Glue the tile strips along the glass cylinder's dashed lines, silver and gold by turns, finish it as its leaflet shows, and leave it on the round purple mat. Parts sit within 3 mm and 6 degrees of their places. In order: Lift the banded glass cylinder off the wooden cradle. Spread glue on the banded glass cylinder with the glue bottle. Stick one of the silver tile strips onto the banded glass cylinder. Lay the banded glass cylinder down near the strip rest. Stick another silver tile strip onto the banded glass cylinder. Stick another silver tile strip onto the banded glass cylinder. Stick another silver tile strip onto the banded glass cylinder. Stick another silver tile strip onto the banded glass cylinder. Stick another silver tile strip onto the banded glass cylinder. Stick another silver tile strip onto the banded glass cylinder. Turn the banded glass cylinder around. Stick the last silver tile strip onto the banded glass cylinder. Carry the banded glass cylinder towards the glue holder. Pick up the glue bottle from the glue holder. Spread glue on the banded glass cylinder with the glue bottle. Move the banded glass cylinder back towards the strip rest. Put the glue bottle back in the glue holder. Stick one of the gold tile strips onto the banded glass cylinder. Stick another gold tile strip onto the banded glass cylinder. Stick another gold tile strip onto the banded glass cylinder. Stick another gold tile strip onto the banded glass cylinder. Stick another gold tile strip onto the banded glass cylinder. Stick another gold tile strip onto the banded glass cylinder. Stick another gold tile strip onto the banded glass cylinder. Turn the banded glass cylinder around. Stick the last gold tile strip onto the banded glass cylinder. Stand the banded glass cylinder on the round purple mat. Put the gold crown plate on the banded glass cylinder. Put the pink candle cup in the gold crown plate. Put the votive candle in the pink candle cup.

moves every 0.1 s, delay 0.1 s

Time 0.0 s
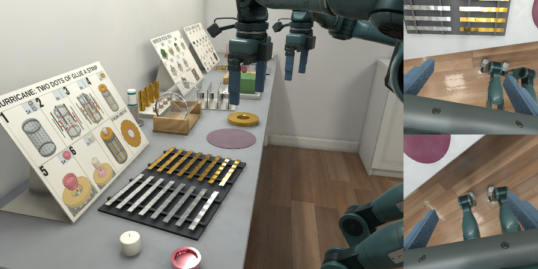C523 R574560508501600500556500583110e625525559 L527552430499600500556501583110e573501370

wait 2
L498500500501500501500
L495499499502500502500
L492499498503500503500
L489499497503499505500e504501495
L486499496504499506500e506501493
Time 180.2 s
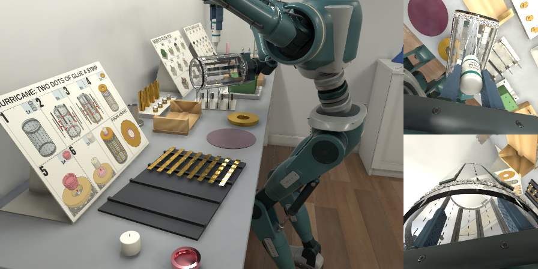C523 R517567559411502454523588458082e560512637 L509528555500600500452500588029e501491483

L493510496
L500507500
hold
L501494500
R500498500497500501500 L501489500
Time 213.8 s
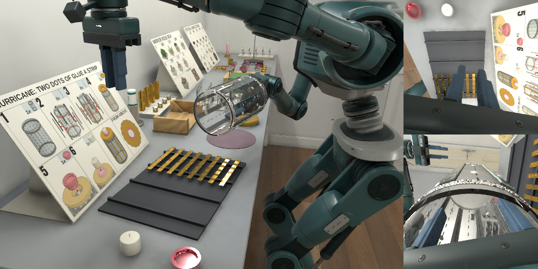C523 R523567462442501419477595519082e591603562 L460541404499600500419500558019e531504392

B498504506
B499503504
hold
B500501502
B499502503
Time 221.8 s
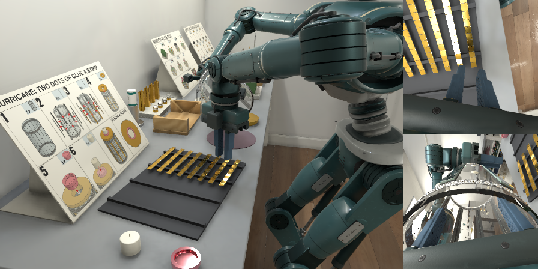C523 R516567490522501402470595495082e543523592 L515593432500600500576500436019e548517368

L513514512500475500500
L508508508500484500500
L504503503
L501500500500499500500
hold
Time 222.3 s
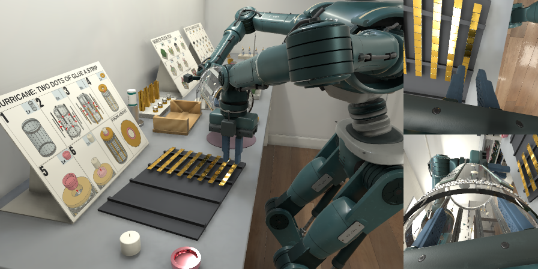C523 R516567490522501402470595495082e543523592 L520598437500600500593500462019e545519371

L500500500
hold
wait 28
L498511501500499500500
L495523502
L495527502500499500500
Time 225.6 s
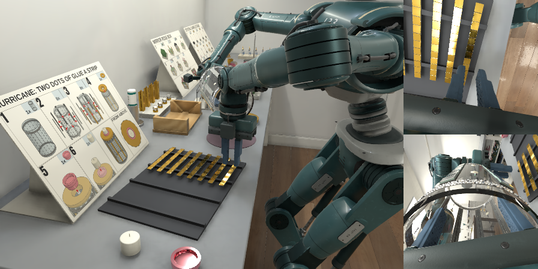C523 R516567490522501402470595495082e543523592 L519601437500600500593500463019e544520371

L497523501
L499513501
hold
L500500500
L500500500501500500488
hold
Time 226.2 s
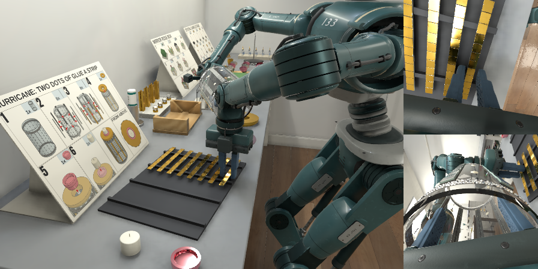C523 R516567490522501402470595495082e543523592 L518609437500600500593500463019e541524373

hold
hold
hold
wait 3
L500487500e502490498
L500472500500502501500
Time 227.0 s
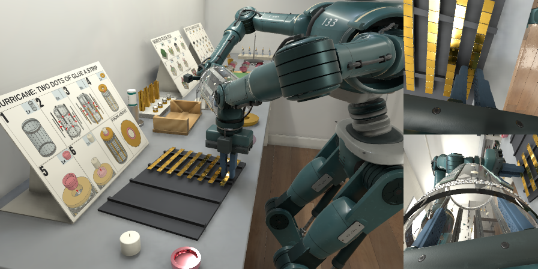C523 R516567490522501402470595495082e543523592 L518609437500600501593500463012e542524373

L501457500501507502500
L503447501503513502500
L503441502505517502500
L504439503506520503500
L504438504506523503500e519480490
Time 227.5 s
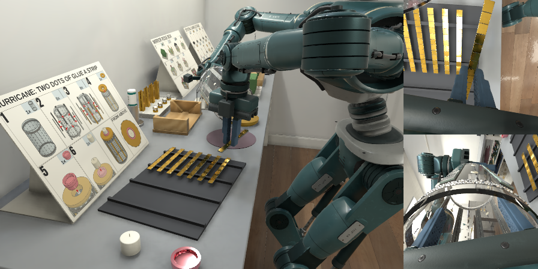C523 R516567490522501402470595495082e543523592 L519582438497600507584506445012e549515368

L505439506505525503500
L505444512504529503500
L505451519503534503500
L505462525502536503500
L504473529501537503500
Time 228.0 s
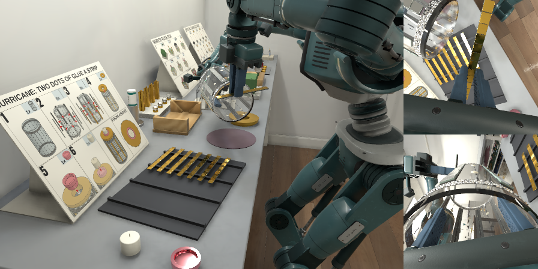C523 R516567490522501402470595495082e543523592 L521552445496599516543516411012e554506367

L504482532499537503500e478485526
L504488534498537503500e476486530
L504493535498537503500e476490533
L504497536498537503500
L504499536497537504500
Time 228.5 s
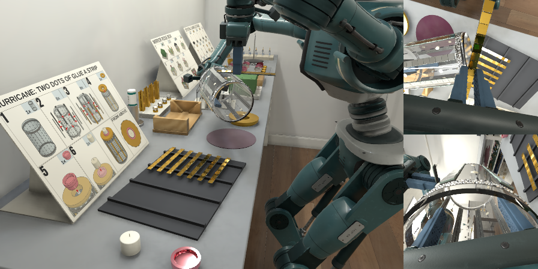C523 R516567490522501402470595495082e543523592 L523545462502599514475514404012e542499381

L503500536497536504500
L503500536497536503500
L503501536497536503500
L503500536497536504500
L502500535497535504500e490497541
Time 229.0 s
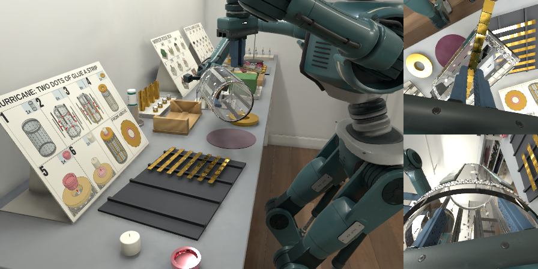C523 R516567490522501402470595495082e543523592 L524545482502600505419505441012e530498403

L502500530497530503500e494497535
L502500522498522502500
L501500512499512501500
hold
hold
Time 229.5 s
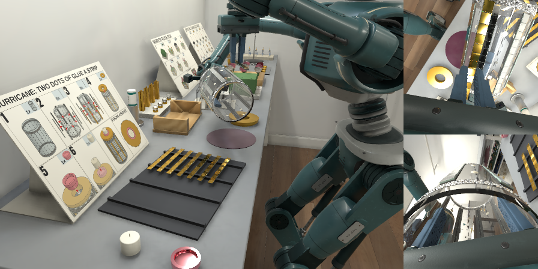C523 R516567490522501402470595495082e543523592 L525545494499600501402499478012e526497419

L501500500501500500500
hold
hold
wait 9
L499500499
L491502497
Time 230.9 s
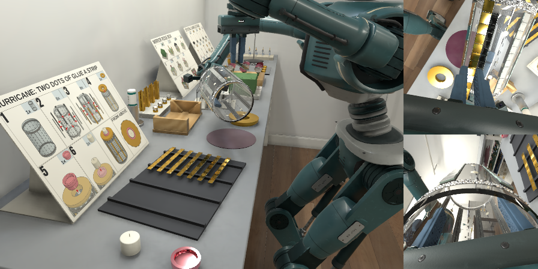C523 R516567490522501402470595495082e543523592 L525545494499600501402500478012e526497419

L483505495500499500500
L478509494501498500500
L478511495501498500500
L486511497
L495510499
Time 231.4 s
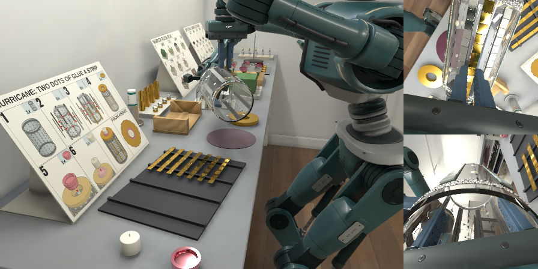C523 R516567490522501402470595495082e543523592 L515549491500600502403500476012e525500416

L500506500
hold
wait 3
L500500500500500500515
L500500500500500500504
hold
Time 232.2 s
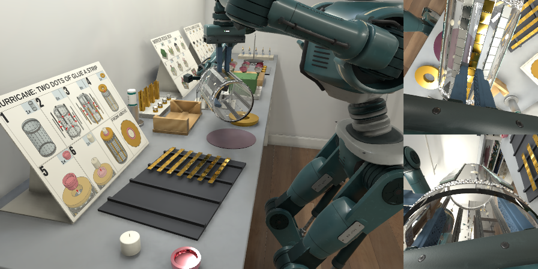C523 R516567490522501402470595495082e543523592 L515551491499600502403500476012e525502416

hold
L501499500
L501490498500497500500
L500479495500493500503
L499478487500482500500
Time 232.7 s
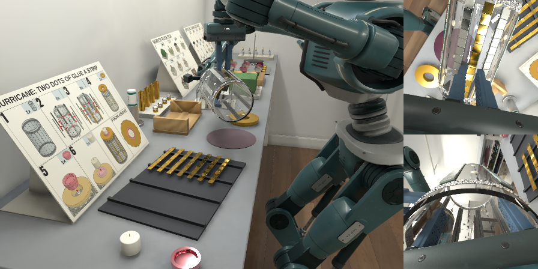C523 R516567490522501402470595495082e543523592 L515548490499600502404500473016e525501416

L499484479500472500500
R500498500497500505500 L498492475500466500500
R500498500496500512500 L498497475500464500500
R500498500495500518500 L499500475500464499500e510492478
R501498500494500523500 L499500475500465499500
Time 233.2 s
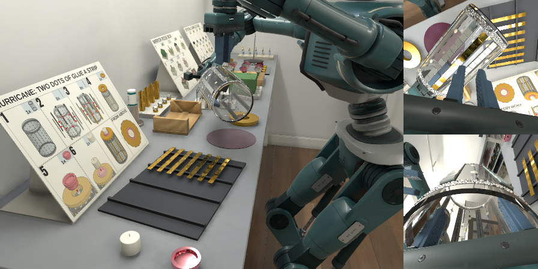C523 R516567490522501402459591492082e543524592 L514543479499600502433501426018e529496406

R501498500493500525500 L498500475499465500500
R501498500493499525500 L498500475499464500500
R500499500493499524500 L498502475500464500500
R500498500494500522500 L499504474500464500500
R500498500494500518500 L499508474499464499500
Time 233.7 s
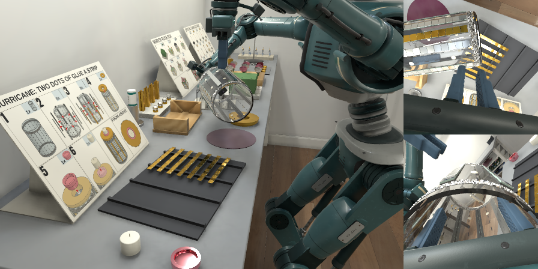C523 R516567490522501402423562484082e545529594 L513543465498600501493501400018e535494395

R501498500495500514500 L498511475499465499500
R500498500497500508500 L498517475500465500500
L499524476500465500500e511504481
L499533478500469500500
L499541481499474500500
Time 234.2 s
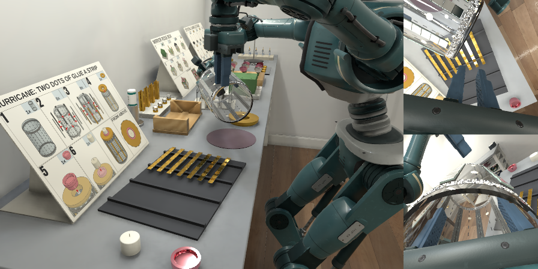C523 R516567490522502402413546482082e546531595 L513553452499600501555501417018e541495384

L500546485500479499500
L500546488500483500500
L500546489500484500500
L500547490500485500500
L499547490500485500500
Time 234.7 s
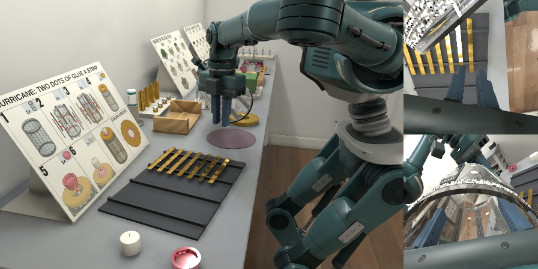C523 R516567490522502402413546482082e546531595 L512578445500600500581500442018e541505378

L499545490500486500500e496516499
L500539491500488500500
L500530493500490501500
L500517496500494501500
L501506498500498500500
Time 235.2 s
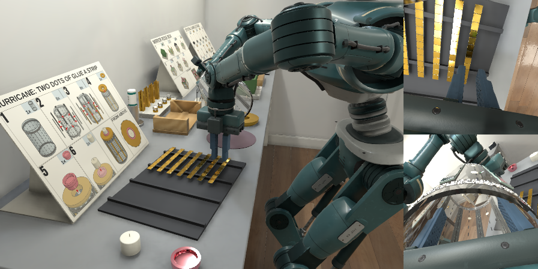C523 R516567490522502402413546482082e546531595 L512599440500600500592500462018e540514377

L501500500
hold
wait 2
L500499501
hold
hold
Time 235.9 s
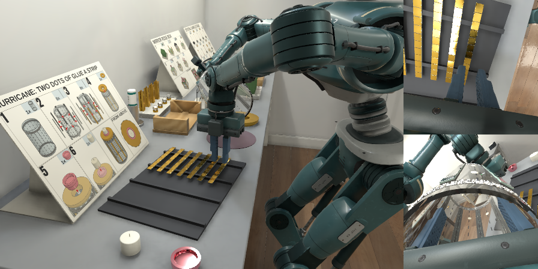C523 R516567490522502402413546482082e546531595 L512599440500600500593500462018e539515377

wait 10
L498510501
L496520501500499500500
L496523501
L498519500
L499511500
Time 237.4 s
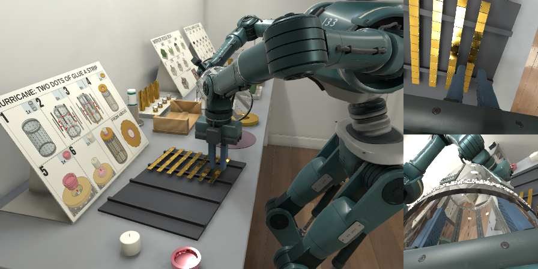C523 R516567490522502402413546482082e546531595 L511606440500600500593500463018e537518379

L500504500
hold
L501500500500500500489
hold
hold
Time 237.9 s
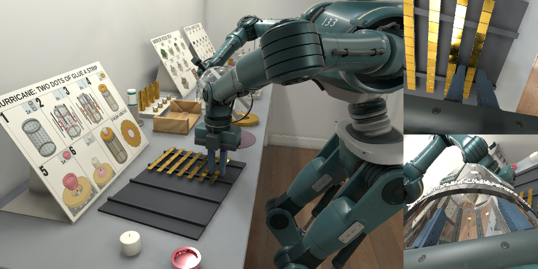C523 R516567490522502402413546482082e546531595 L511609440500600500593500463017e537520379

hold
hold
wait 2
L500488500
L501475499500502500500
L506462497501508500500e513480488
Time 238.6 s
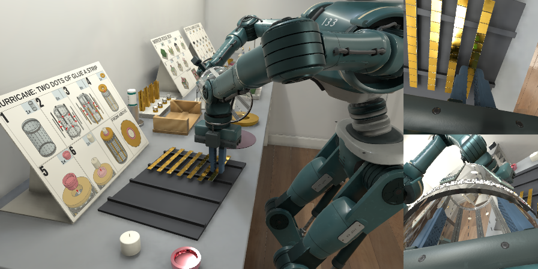C523 R516567490522502402413546482082e546531595 L511605440500600500593500463012e537519379

L511454495502515500500e519478483
L515448493503522500500e524480480
L519446491504526499500
L520446491504528498500
L520447493504529498500
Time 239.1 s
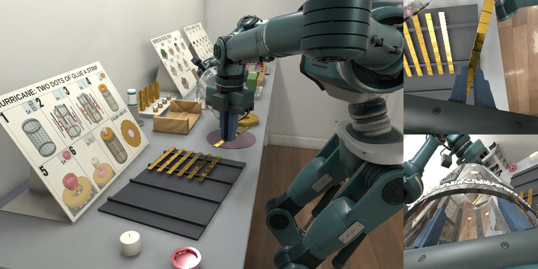C523 R516567490522502402413546482082e546531595 L518579437501600505574503432012e548509370

L519449498503532499500
L517453504503534500500
L514460513502535500500e499484507
L510468521502535500500e490482515
L506476528501535501500
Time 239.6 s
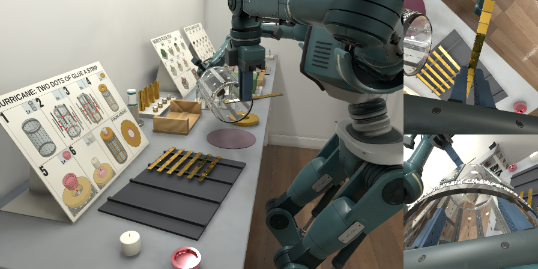C523 R516567490522502402413546482082e546531595 L527554439505600508521507403012e556503366

L503483533501534502500
L501489538501534502500
L500493542501535503500
L499495545501535503500e473490542
L498496546500534503500e475491544
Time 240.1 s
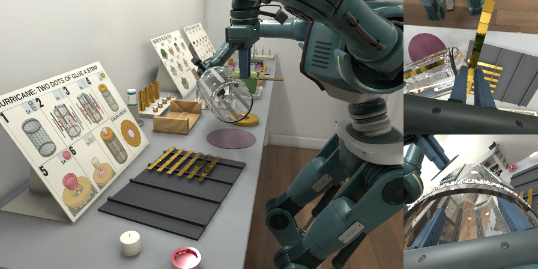C523 R516567490522502402413546482082e546531595 L528547459505600505457507410012e543496381

L497497546500534504500e478494545
L497498546501534504500e481497545
L497498546501533503500
L497497544501532503500
L498498537501527503500
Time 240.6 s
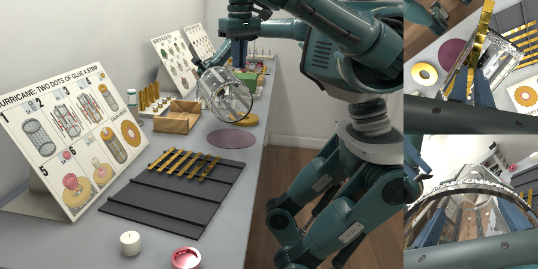C523 R516567490522502402413546482082e546531595 L526545484502600503412503452012e531493406

L499498527501520503500
L500499514500511502500
hold
L500500500
hold
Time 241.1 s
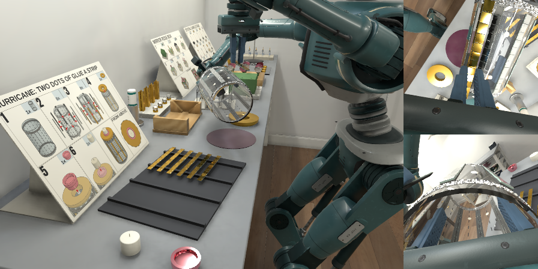C523 R516567490522502402413546482082e546531595 L525545494499600502403500476012e528494418

hold
hold
hold
L500500499
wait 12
L492503498501500500500
L483506495
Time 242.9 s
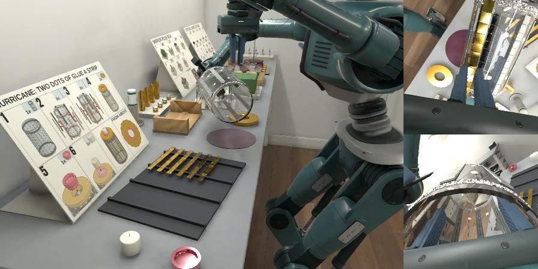C523 R516567490522502402413546482082e546531595 L525545494499600503403500476012e528494418

L477509494501501499500
L478510494501501500500
L486512496
L495511499
L500507501
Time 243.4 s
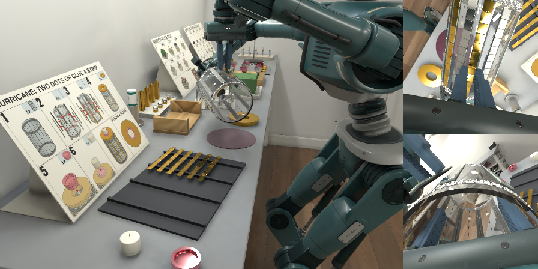C523 R516567490522502402413546482082e546531595 L515550491500600504403501476012e526499415

hold
hold
hold
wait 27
L500501500500500500514
L500501500500500500504
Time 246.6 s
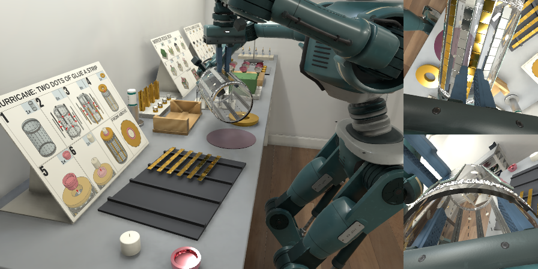C523 R516567490522502402413546481082e546531595 L515551491500600504403501476012e526499415

hold
hold
L500500500500500500500
hold
L500494498500498500500
L499483496500495500500
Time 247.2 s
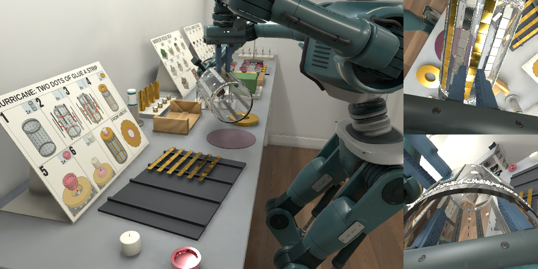C523 R516567490522502402413546482082e546531595 L515551491500600504403501476016e526499415

L499478490500487500504
L499481482500476500500
R500499500497500503500 L499488477499468500500e511486480
R500499500496500509500 L498495475499465499500e511488479
R501498500495500516500 L498499475499464499500
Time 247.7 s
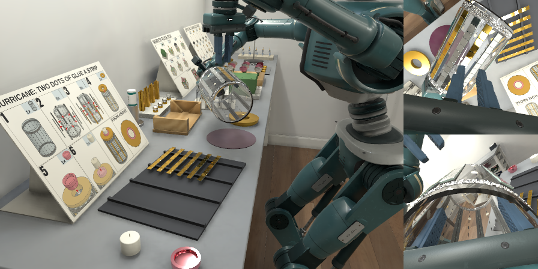C523 R516567490522501402412543481082e546531595 L514543483499600504419501441020e530494409

R500498500494500521500 L498499475499464500500
R500498500493500524500 L499499475499465500500
R500498500493500525500 L499500475500465499500
R501498500494500524500 L498501476500464499500
R501498500494500523500e502505501 L498504476499464500500
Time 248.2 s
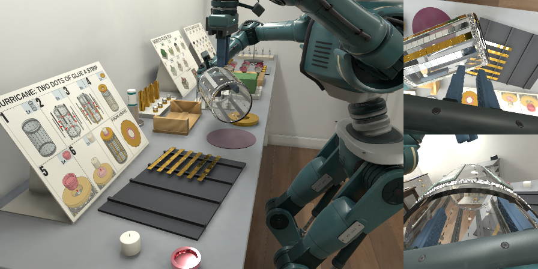C523 R516567490522501402402501478082e548535597 L514543469499600503473502404020e536491397

R500498500494500520500 L498506475499464500500
R500498500495500516500 L498509475499464499500
R500499500496500511500 L496514476499465499500e511500484
L496520477499465500500
R501498500 L495528479499467500500
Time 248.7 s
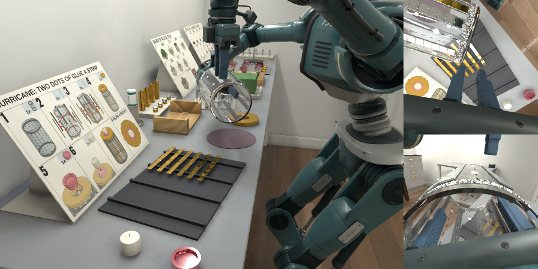C523 R516567490522501402407470479082e549537597 L512548456499600501539501408020e541490388

L495537482500471500500
L494544485500477500500
L494547489500481500500
R500498500 L494547491500484500500
L494547492500485500500e491516501
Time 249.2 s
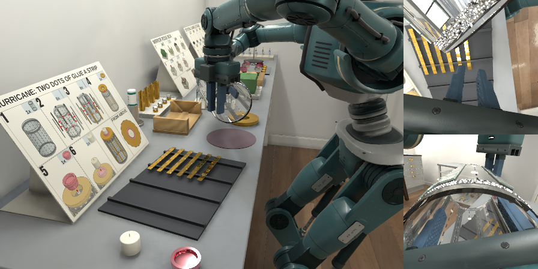C523 R516567490521501402407470479082e549538597 L509570448500600500576500435020e541497382

L494547492500485500500e491516502
L494546492500485500500e491518503
L495542492500487500500
L496534494500489500500
L498522496500493500500
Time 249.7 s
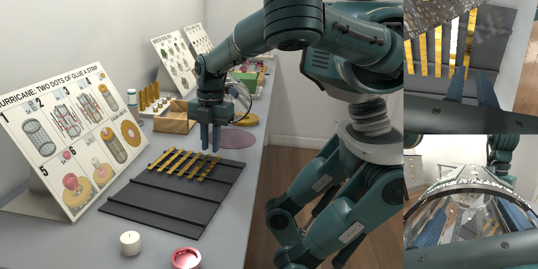C523 R516567490521501402407470479082e549538597 L506595443500600500591500458020e537507383

L499510498
L499502500500499501500
L500499500
hold
hold
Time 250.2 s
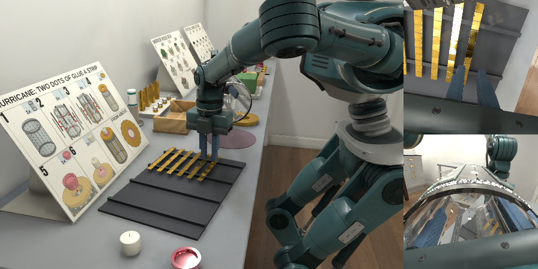C523 R516567490521501402407470479082e549538597 L505599443500600500593500462020e536510384

hold
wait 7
L498510501
L496520502500499500500e493515505
L497524502e494521502
L498520501e496517501
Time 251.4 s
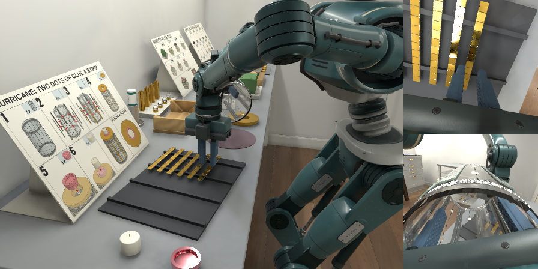C523 R516567490521501402407470479082e549538597 L504604443500600500593500463020e534513384

L499512501
hold
hold
L501500499500500500487
hold
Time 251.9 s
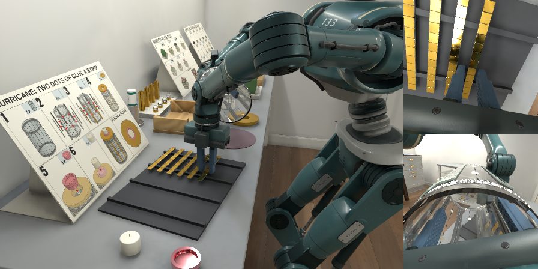C523 R516567490521501402407470479082e549538597 L504609443500600500593500463019e533517385

hold
hold
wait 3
L501488500
L502474499501502500500
L508461497502509500500
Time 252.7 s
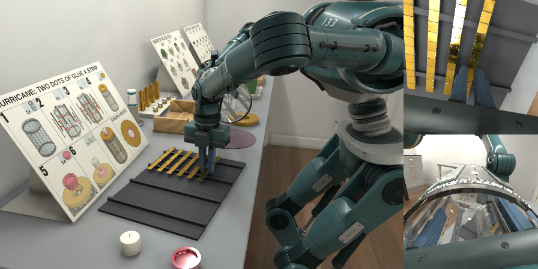C523 R516567490521501402407470479082e549538597 L504607443500600500593500463012e533516384

L515454493502516499500
L521450491503521499500
L525449489503525499500
L527448488503527499500
L526448489504528499500e529487480
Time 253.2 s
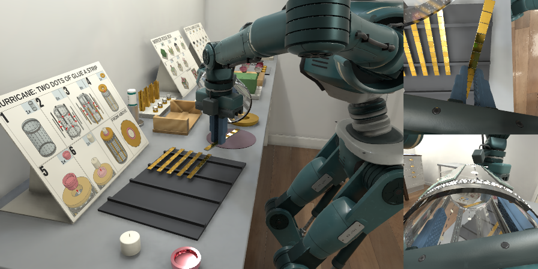C523 R516567490521501402407470479082e549538597 L512583440501600505577502437012e545508373

L525449494504530499500
L524452500503533499500
L520459508502535500500
L515467517502535500500
L510475526501536501500
